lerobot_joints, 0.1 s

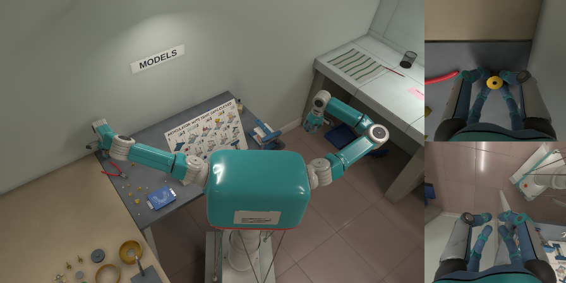R joints 77 81 -53 117 105 -100 -33, 395 -323 158, -1 0 -100, 1 100 0, 21, tips 0 -17 123, 17 0 123, 0 17 123, -17 0 123. L joints 78 101 -112 64 -57 62 48, 335 752 13, 5 4 -100, 17 98 5, 24, tips 0 19 123, 21 0 123, 0 -19 123, -19 0 123. Torso joints 374. Base. Camera -805 197 1474, 64 0 -77, 1 -100 2
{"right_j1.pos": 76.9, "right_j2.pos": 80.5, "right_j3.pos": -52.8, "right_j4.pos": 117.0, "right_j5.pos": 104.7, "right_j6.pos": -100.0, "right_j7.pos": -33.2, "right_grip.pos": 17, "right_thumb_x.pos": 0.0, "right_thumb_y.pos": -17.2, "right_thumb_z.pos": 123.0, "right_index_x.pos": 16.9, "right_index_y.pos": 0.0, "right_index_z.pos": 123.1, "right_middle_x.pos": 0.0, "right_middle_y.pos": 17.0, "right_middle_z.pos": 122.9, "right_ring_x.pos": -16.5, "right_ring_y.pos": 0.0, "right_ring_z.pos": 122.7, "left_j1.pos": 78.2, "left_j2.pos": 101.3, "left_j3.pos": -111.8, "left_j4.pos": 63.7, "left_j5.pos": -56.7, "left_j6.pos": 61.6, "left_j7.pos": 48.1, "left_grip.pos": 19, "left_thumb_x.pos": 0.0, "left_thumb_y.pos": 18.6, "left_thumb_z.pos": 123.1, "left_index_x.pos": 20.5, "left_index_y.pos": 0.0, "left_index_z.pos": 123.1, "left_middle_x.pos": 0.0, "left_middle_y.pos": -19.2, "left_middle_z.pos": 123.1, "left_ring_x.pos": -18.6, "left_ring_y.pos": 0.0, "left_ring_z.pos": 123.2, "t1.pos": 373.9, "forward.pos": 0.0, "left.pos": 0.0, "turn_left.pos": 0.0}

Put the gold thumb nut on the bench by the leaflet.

{"right_j1.pos": 76.9, "right_j2.pos": 80.4, "right_j3.pos": -52.8, "right_j4.pos": 116.9, "right_j5.pos": 104.7, "right_j6.pos": -100.0, "right_j7.pos": -33.2, "right_grip.pos": 17, "right_thumb_x.pos": 0.0, "right_thumb_y.pos": -16.9, "right_thumb_z.pos": 123.1, "right_index_x.pos": 17.0, "right_index_y.pos": 0.0, "right_index_z.pos": 123.2, "right_middle_x.pos": 0.0, "right_middle_y.pos": 16.6, "right_middle_z.pos": 122.9, "right_ring_x.pos": -16.0, "right_ring_y.pos": 0.0, "right_ring_z.pos": 122.7, "left_j1.pos": 78.0, "left_j2.pos": 101.2, "left_j3.pos": -111.9, "left_j4.pos": 63.7, "left_j5.pos": -56.5, "left_j6.pos": 61.2, "left_j7.pos": 48.0, "left_grip.pos": 5, "left_thumb_x.pos": 0.0, "left_thumb_y.pos": 6.7, "left_thumb_z.pos": 117.9, "left_index_x.pos": 2.5, "left_index_y.pos": 0.0, "left_index_z.pos": 115.1, "left_middle_x.pos": 0.0, "left_middle_y.pos": -4.2, "left_middle_z.pos": 116.1, "left_ring_x.pos": 0.5, "left_ring_y.pos": 0.0, "left_ring_z.pos": 115.1, "t1.pos": 373.8, "forward.pos": 0.0, "left.pos": 0.0, "turn_left.pos": 0.0}
